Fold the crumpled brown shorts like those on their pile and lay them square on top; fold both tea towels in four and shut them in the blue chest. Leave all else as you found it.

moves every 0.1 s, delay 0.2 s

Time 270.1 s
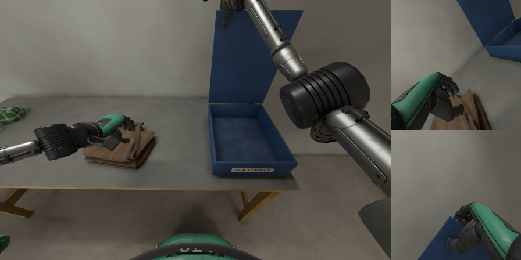C545 R528512425500572569500431572046t515516624i521577625m504577625r488578622l472580610e556532303 L437590335506594534483534408030t515476624i521431625m504431625r487431622l472428609e372535236 E500542

B508500500
B506500500
B504500500
hold
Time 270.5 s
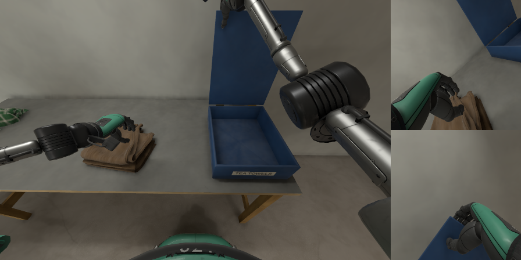C545 R528512425500572569500431572046t515516624i521577625m504577625r488578622l472580610e556532303 L437590335506594534483534408030t515476624i521431625m504431625r487431622l472428609e372535236 E500542

hold
B501500500
B504500500
Rt500499500 B507500500
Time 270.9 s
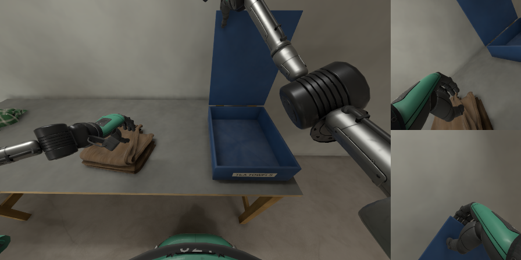C545 R528512425500572570500430572046t515517624i521577625m504577625r488578622l472580610e556532303 L437590335506594534483534408030t515476624i521431625m504431625r487431622l472428609e372535236 E500542

B509500500
B510500500
B510500500
B510500500
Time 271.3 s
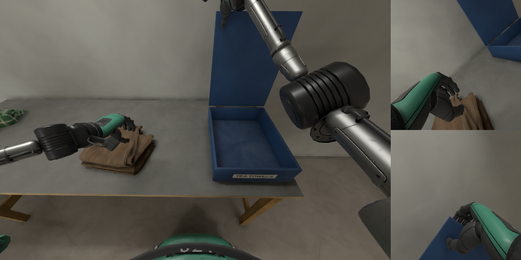C545 R528512425500572570500430572046t515516624i521577625m504577625r488578622l472580610e556532303 L437590335506594534483534408030t515476624i521431625m504431625r487431622l472428609e372535236 E500542

Rt500501500 B509500500
B508500500
B507500500
B505500500
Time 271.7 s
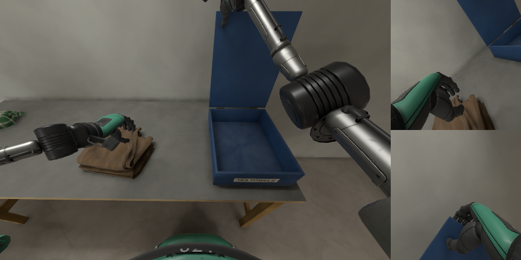C545 R528512425500572569500431572047t515515624i521577625m504577625r488578622l472580610e556532303 L437590335506594534483534408030t515476624i521431625m504431625r487431622l472428609e372535236 E500542

hold
hold
Rt500501500
hold
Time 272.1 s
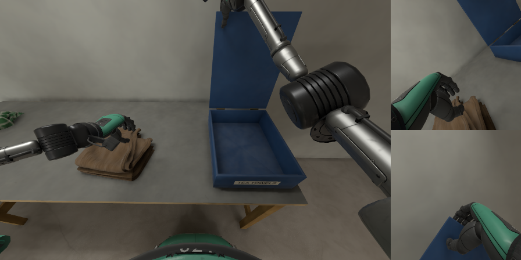C545 R528512425500572569500431572046t515516624i521577625m504577625r488578622l472580610e556531302 L437590334506594534483534408030t515476624i521431625m504431625r487431622l472428609e372535235 E500542

hold
hold
R500491498
R500481493
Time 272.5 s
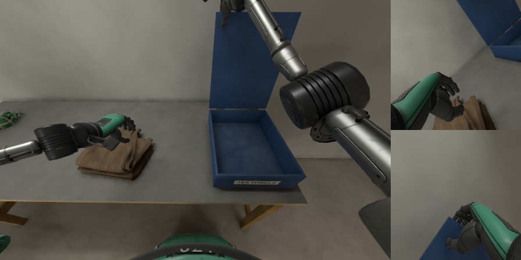C545 R528512425500572570500430572046t515517624i521577625m504577625r488578622l472580610e556532303 L437590335506594534483534408030t515476624i521431625m504431625r487431622l472428609e372535236 E500542

R501475480499500500500
R503478467498500500500
R505486457497500500500
R506494454497499500500e530523496
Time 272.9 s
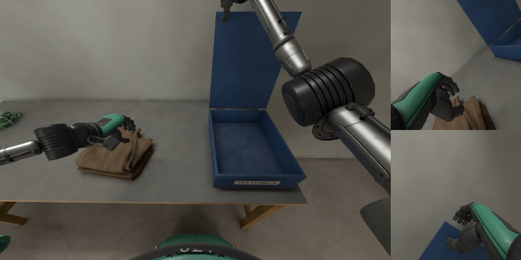C545 R528505420500572569500431572046t515517624i521577625m504577625r488578622l472580610e559532302 L437590335506594534483534408030t515476624i521431625m504431625r487431622l472428609e372535236 E500542

R507502453496499500500e532521494
R509508454495498499500
R510515455495498499500
R511520457495498500500
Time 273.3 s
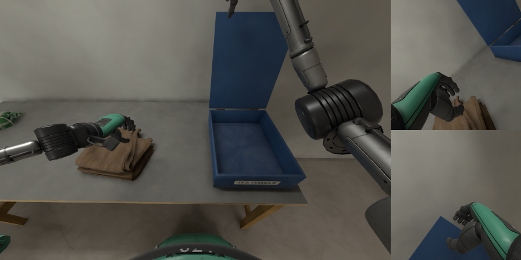C545 R531503402499575566500434575046t515517624i521577625m504577625r488578622l472580610e571542300 L437590335506594534483534408030t515476624i521431625m504431625r487431622l472428609e372535236 E500542

R511525460495498500500
R512527462495498500500
R513529464495498500500
R513530465495498500500
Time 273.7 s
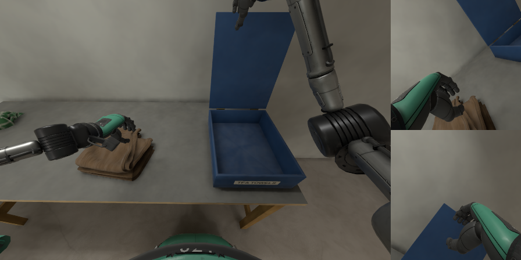C545 R535512385498579562497438578046t515517624i521577625m504577625r488578622l472580610e581553295 L437590335506594534483534408030t515476624i521431625m504431625r487431622l472428609e372535236 E500542

R513532465495498499500e526522478
R514532466495498499500
R515533467494498500500
R515533469494498500500
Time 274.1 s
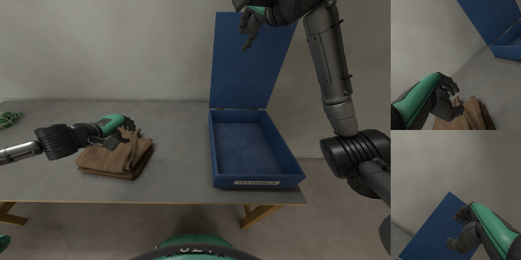C545 R540524371497582557495443582046t515517624i521577625m504577625r488578622l472580610e591562286 L437590335506594534483534408030t515476624i521431625m504431625r487431622l472428609e372535236 E500542

R515534470494498499500
R515535471494498499500
R515536472493497499500
R515537474494497499500
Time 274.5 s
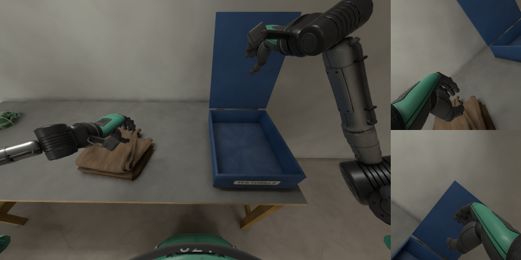C545 R546538358495586551492449585046t515517624i521577625m504577625r488578622l472580610e600570274 L437590335506594534483534408030t515476624i521431625m504431625r487431622l472428609e372535236 E500542

R516537475494498499500
R516538476494498499500
R516538478494498499500
R516539480494498499500
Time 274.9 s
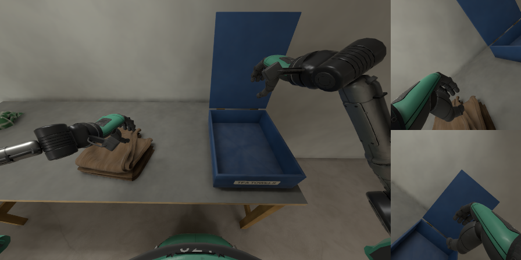C545 R552553347495590544489456589046t515517624i521577625m504577625r488578622l472580610e609575258 L437590335506594534483534408030t515476624i521431625m504431625r487431622l472428609e372535236 E500542

R517540482495498499500
R516539483495498499500
R514533487496498499500
R510524491496499500500
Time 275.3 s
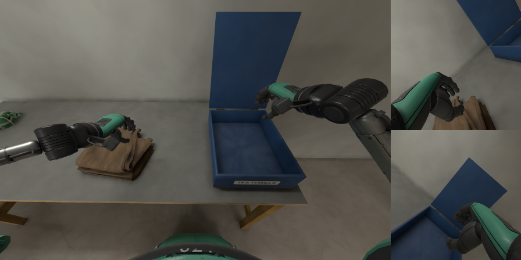C545 R559569339494592538486462591046t515517624i521577625m504577625r488578622l472580610e613577240 L437590335506594534483534408030t515476624i521431625m504431625r487431622l472428609e372535236 E500542

R505514495
hold
R500500500500500499500
hold
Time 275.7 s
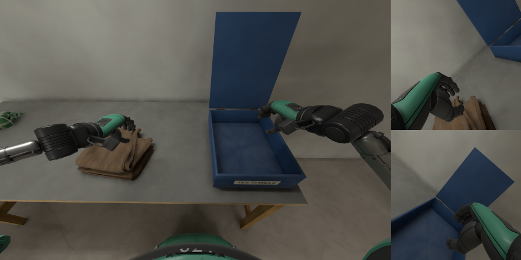C545 R562578335494594534484466593046t515517624i521577625m504577625r488578622l472580610e613578233 L437590335506594534483534408030t515476624i521431625m504431625r487431622l472428609e372535236 E500542

hold
B500501500
B500504500
B499507500
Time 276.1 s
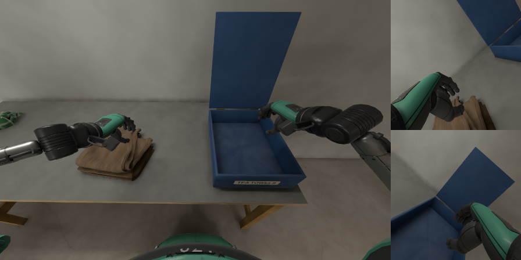C545 R562578335494594534484466593046t515517624i521577625m504577625r488578622l472580610e613578234 L437590335506594534483534408030t515476624i521431625m504431625r487431622l472428609e372535236 E500542

B499510500
B499513500
B499516500
B499519499
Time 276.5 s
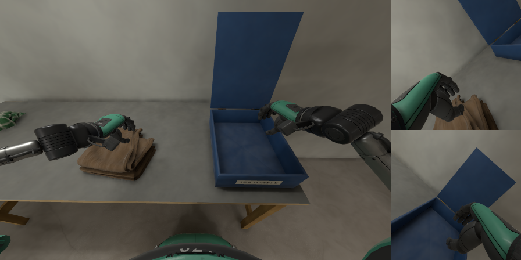C545 R562578335494594534484466593046t515517624i521577625m504577625r488578622l472580610e613578234 L437590335506594534483534408030t515476624i521431625m504431625r487431622l472428609e371535236 E500542

B499522499
B499525499
B498527500
B498530500
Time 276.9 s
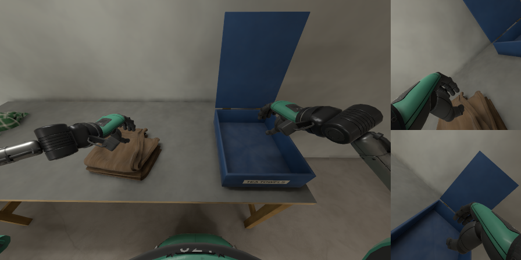C545 R562578335494594534484466593046t515517624i521577625m504577625r488578622l472580610e613578234 L437590335506594534483534408030t515476624i521431625m504431625r487431622l472428609e371535236 E500542

B498532500
B498535499
B497537499
B497540499
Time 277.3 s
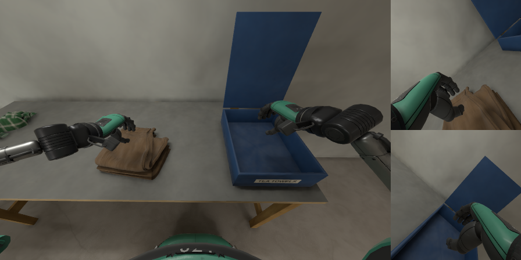C545 R562578335494594534484466593046t515517624i521577625m504577625r488578622l472580610e613578234 L437590335506594534483534408030t515476624i521431625m504431625r487431622l472428609e371535236 E500542

B497542499
B498545499
B497547499
B497549499
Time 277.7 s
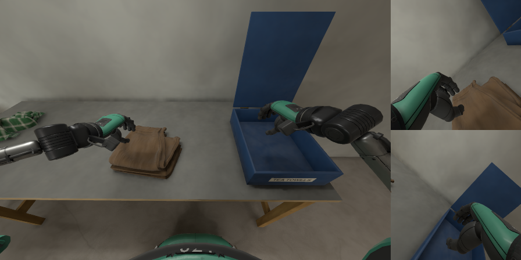C545 R562578336494594534484466593046t515517624i521577625m504577625r488578622l472580610e613578234 L437590335506594534483534408030t515476624i521431625m504431625r487431622l472428609e371535236 E500542

B497551499
B497553499
B496554499
B496556499
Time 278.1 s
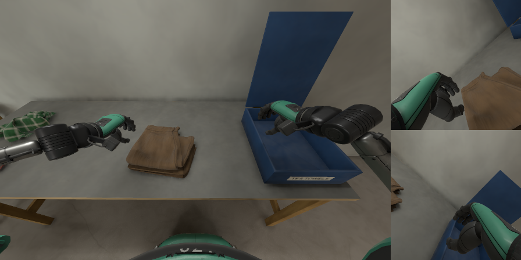C545 R562578335494594534484466593046t515517624i521577625m504577625r488578622l472580610e613578234 L437590335506594534483534408030t515476624i521431625m504431625r487431622l472428609e371535236 E500542

B497557499
B497559499
B496560499
B496561499
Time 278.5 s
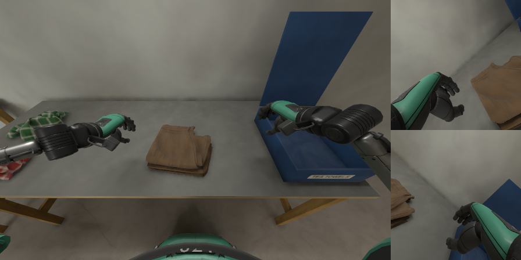C545 R562578335494594534484466593046t515517624i521577625m504577625r488578622l472580610e613578234 L437590335506594534483534408030t515476624i521431625m504431625r487431622l472428609e372535236 E500542

B496562499
B496563499
B496563499
B496564499
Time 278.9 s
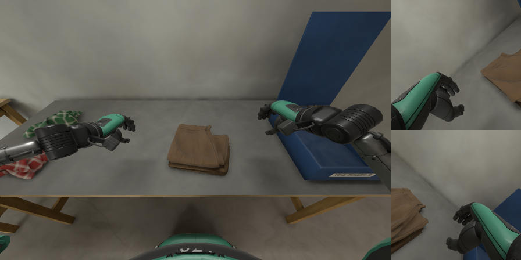C545 R562578335494594534484466593046t515517624i521577625m504577625r488578622l472580610e613578234 L437590335506594534483534408030t515476624i521431625m504431625r487431622l472428609e371535236 E500542

B496564499
B496565499
B496565499
B496565499
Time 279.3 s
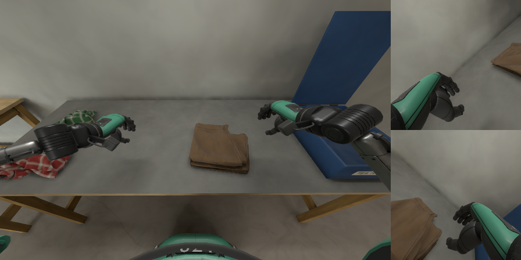C545 R562578335494594534484466593046t515517624i521577625m504577625r488578622l472580610e613578234 L437590335506594534483534408030t515476624i521431625m504431625r487431622l472428609e372535236 E500542

B496565499
B496565499
B496564498
B496563498
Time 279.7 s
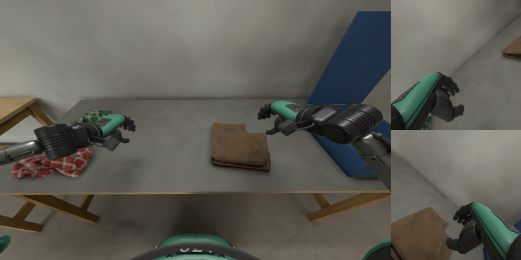C545 R562578335494594534484466593046t515517624i521577625m504577625r488578622l472580610e613578234 L437590335506594534483534408030t515476624i521431625m504431625r487431622l472428609e372535236 E500542

B496563499
B496563499
B496561499
B496560499
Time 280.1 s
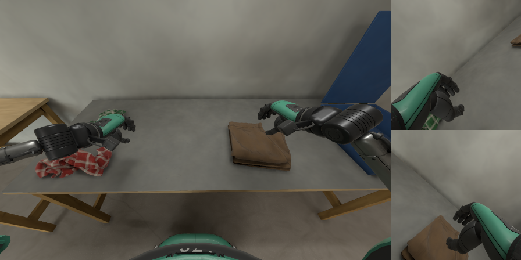C545 R562578335494594534484466593046t515517624i521577625m504577625r488578622l472580610e613578234 L437590335506594534483534408030t515476624i521431625m504431625r487431622l472428609e371535236 E500542

B496559499
B497558499
B497556499
B497554499
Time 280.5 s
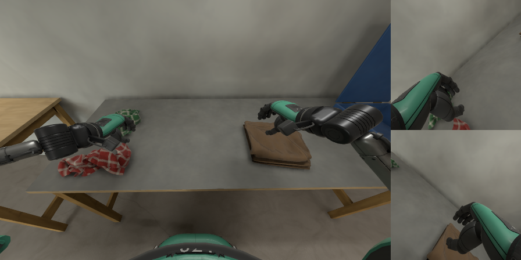C545 R562578335494594534484466593046t515517624i521577625m504577625r488578622l472580610e613578234 L437590335506594534483534408030t515476624i521431625m504431625r487431622l472428609e372535236 E500542

B496553499
B496551499
B497549499
B497547499
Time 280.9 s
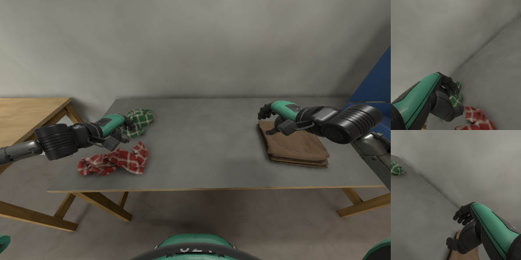C545 R562578335494594534484466593046t515517624i521577625m504577625r488578622l472580610e613578234 L437590335506594534483534408030t515476624i521431625m504431625r487431622l472428609e372535235 E500542

B497545499
B497543499
B498540499
B498538500
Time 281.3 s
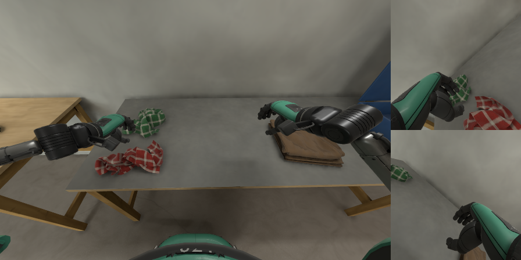C545 R562578335495594534484466593046t515517624i521577625m504577625r488578622l472580610e614578234 L437590335506594534483534408030t515476624i521431625m504431625r487431622l472428609e372535236 E500542

B498535500
B498533500
B498531499
B498528499
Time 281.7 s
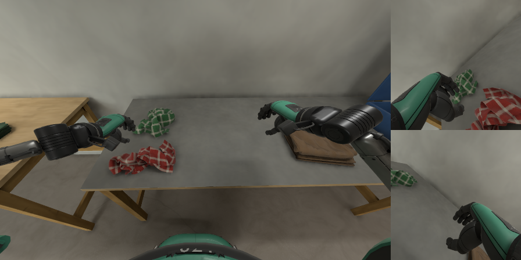C545 R562578335495594534484466593046t515517624i521577625m504577625r488578622l472580610e614578234 L437590335506594534483534408030t515476624i521431625m504431625r487431622l472428609e372535236 E500542

B498525499
B499522500
B499519500
B499516500
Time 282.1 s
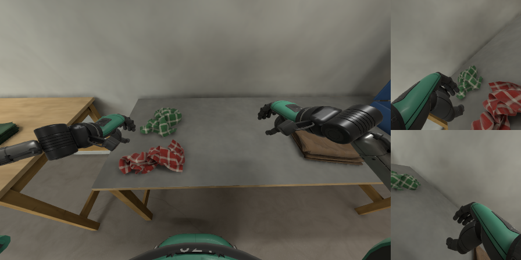C545 R562578335495594534484466593046t515517624i521577625m504577625r488578622l472580610e614578234 L437590335506594534483534408030t515476624i521431625m504431625r487431622l472428609e372535236 E500542

B499513500
B499511500
B499508500
hold
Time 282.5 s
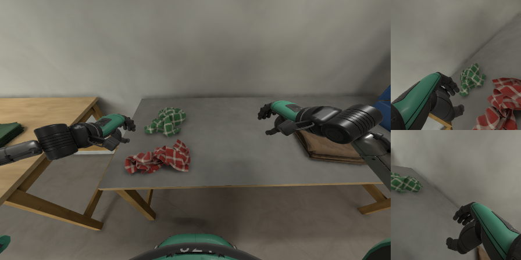C545 R562578335495594534484466593046t515517624i521577625m504577625r488578622l472580610e614578234 L437590335506594534483534408030t515476624i521431625m504431625r487431622l472428609e372535236 E500542

hold
hold
hold
hold
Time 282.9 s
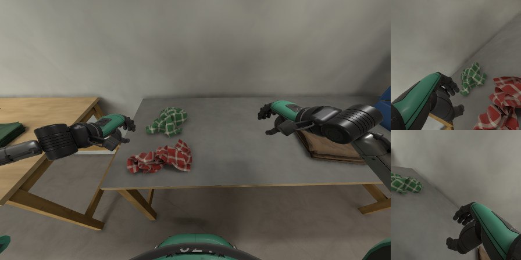C545 R562578335494594534484466593046t515517624i521577625m504577625r488578622l472580610e613578234 L437590335506594534483534408030t515476624i521431625m504431625r487431622l472428609e372535236 E500542

hold
hold
B501499505
B502496516
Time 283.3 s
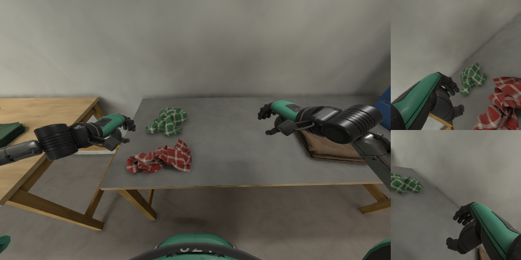C545 R562578335495594534484466593046t515517624i521577625m504577625r488578622l472580610e614578234 L437590335506594534483534408030t515476624i521431625m504431625r487431622l472428609e372535236 E500542

B505492532
B507489546
B510487559
B511485568
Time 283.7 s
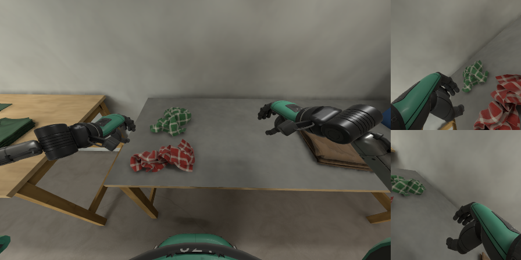C545 R562578336495594534484466593046t515517624i521577625m504577625r488578622l472580610e614578234 L437590335506594534483534408030t515476624i521431625m504431625r487431622l472428609e372535236 E500542

B512483575
B513483577
B513483577
B512484573
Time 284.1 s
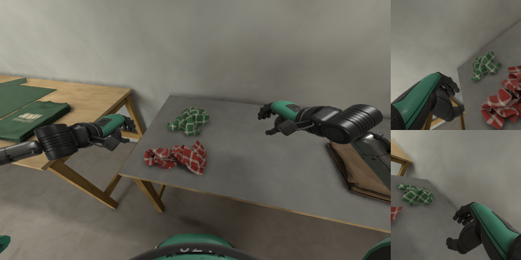C545 R562578335494594534484466593046t515517624i521577625m504577625r488578622l472580610e613578234 L437590335506594534483534408030t515476624i521431625m504431625r487431622l472428609e372535236 E500542

B510485566
B509488555
B507490542
B504494527
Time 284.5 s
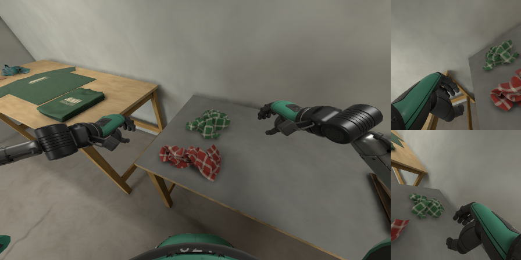C545 R562578335494594534484466593046t515517624i521577625m504577625r488578622l472580610e613578234 L437590335506594534483534408030t515476624i521431625m504431625r487431622l472428609e371535235 E500542

B501497512
hold
hold
hold
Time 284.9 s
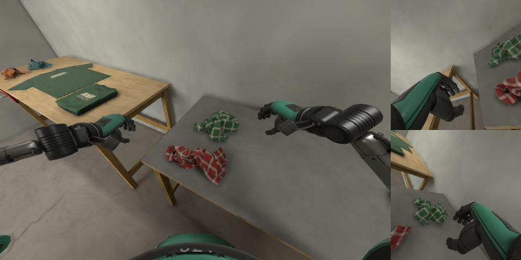C545 R562578335494594534484466593046t515517624i521577625m504577625r488578622l472580610e613578234 L437590335506594534483534408030t515476624i521431625m504431625r487431622l472428609e372535235 E500542

hold
hold
R498503501500496500500t500503500i500499500m500499500r500497500l500497500 L507500498500503500500t500499500r500503500l500503500
R495506502500492500500t501512498i500494499m500497499 L514500496501507499500t501490498i500503499m500502499
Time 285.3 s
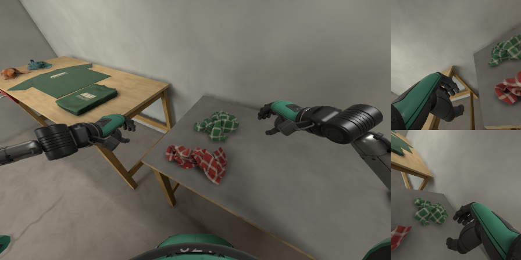C545 R562578335494594534484466593046t515517624i521577625m504577625r488578622l472580610e613578234 L437590335506594534483534408030t515476624i521431625m504431625r487431622l472428609e372535235 E500542

R492511504499487500500t500503500i500498500m500499500 L524501494502511498500t500498500i500501500m500502500
R491514506499483500500t501512498i500493499m500496499 L530502493502514498500t500494499i500502500m500502500
R490516507500481499500t499495501i500501501m500499501 L533502492502516498500t501485496i500508499m500505499
R490516507500481500500 L532503492503516498500t500501500i500502500m500501500
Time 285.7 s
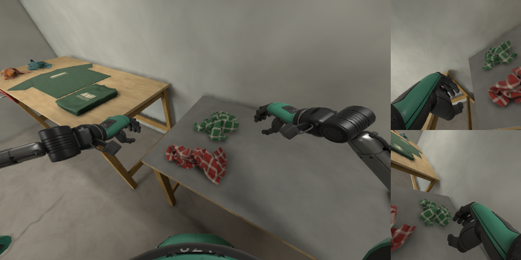C545 R559582337489594531469467589035t516524624i521573625m504575625r488575622l472577610e615576234 L446590333513593534471536411024t515471624i521432625m504433625r487433622l472431609e372536237 E500542

R489517506499481500500 L531504493503516498500t500494499i500503500m500503500
R490517506499481500500i500501500 L530505493503516498500t499510503i500497501m500498501
R490517506500481500500 L529505494502516498500
R491518506500481500500 L528506494502516498500
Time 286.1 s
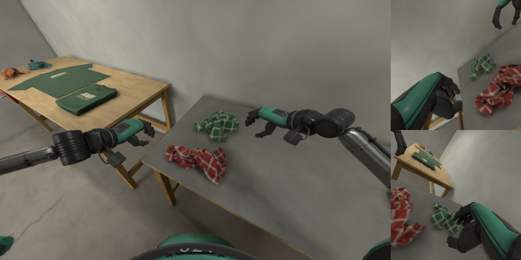C545 R555589339482595527446468578040t515520624i521574626m504574626r488575622l472577610e616574237 L459592330522591534453541422015t515466623i521436625m504435625r487433622l472431609e373540241 E500542

R491518506500481500500 L528507495502516498500t500503500
R491518506499481500500 L527508495502516498500
R490518506499481500500 L527508495503516498500
R490519506500481500500 L526508495503516497500
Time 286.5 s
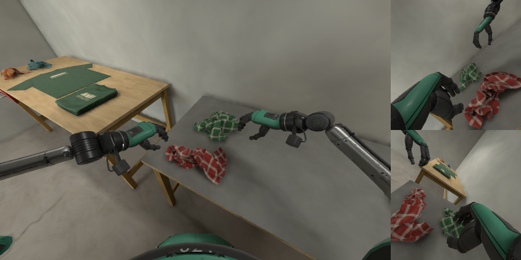C545 R551596342476595521427468561040t515519624i521574626m504574626r488575622l472577610e614575243 L471595327532590530438544435024t515473624i521434625m504433625r487434622l472431609e374546247 E500542

R491519506500481500500 L525509496502516497500
R491519506500482499500 L524509496502516498500
R492519505500482499500 L522509497502515498500
R492518505500483500500 L520510497502513498500
